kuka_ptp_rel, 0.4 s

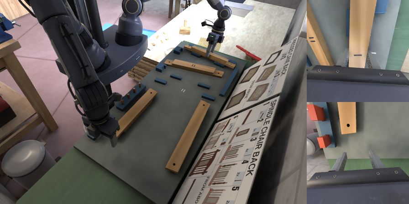R joints 19 25 -15 100 -15 45 -116, 402 -435 105, 0 0 -100, 100 8 0, 60. L joints 30 42 7 86 -10 53 -24, 483 346 50, -3 -29 -96, 11 95 -30, 45. Torso joints 528. Base. Camera 752 -663 719, -37 56 -74, 84 54 0

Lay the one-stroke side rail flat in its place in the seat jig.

R: PTP_REL {A1 -0.05, A2 -0.05, A3 -0.01, A4 0.05, A5 -0.03, A6 0.00, A7 0.05}
L: PTP_REL {A1 -8.88, A2 -3.74, A3 -5.78, A4 4.96, A5 -7.52, A6 -4.62, A7 9.80}
L: GRIP(35.3)
